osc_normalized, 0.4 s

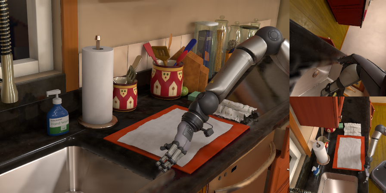R 607 -116 994, 70 -20 -68, 16 98 -12, 81, tips 13 -10 103, 18 89 104, 3 90 105, -11 90 102. Camera 818 771 1487, -16 -93 -33, -99 15 5

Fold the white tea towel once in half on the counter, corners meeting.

[-0.126, -0.337, 0.066, 0.073, 0.240, -0.501, -1.00, 0.000, 0.000, 0.000, 0.000, 0.000, 0.000, 0.000, 0.000, 0.000, 0.000, 0.000, 0.000]
